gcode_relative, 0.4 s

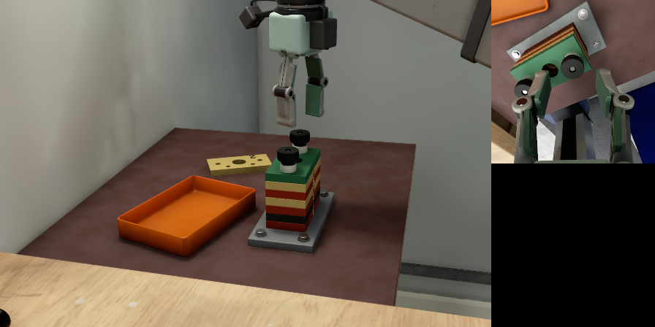R 674 -441 150, 0 0 -100, -44 -90 0, 48. Base. Camera 490 371 399, 29 -89 -36, -95 -30 -3

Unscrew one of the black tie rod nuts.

G91 G1 X-0.3 Y-0.1 Z-22.8
